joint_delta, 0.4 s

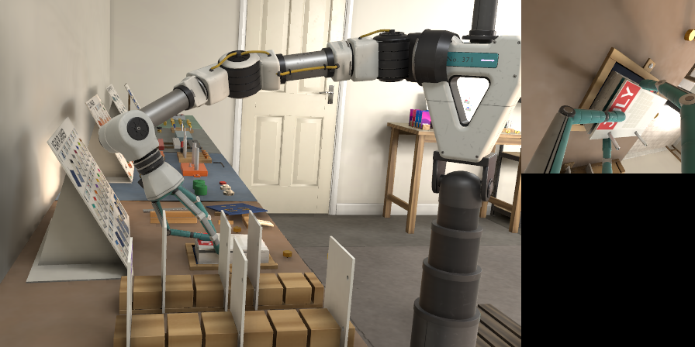R joints 80 52 -108 46 -58 93 33, 512 -403 826, -38 37 -85, -60 60 53, 88, tips 0 23 184, 57 30 202, -57 30 202. Torso joints 369. Base. Camera 1400 330 1222, -82 -54 -19, -56 82 6

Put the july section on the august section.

R499500500502500498500509t500500500i509505499m491505499 B500500500
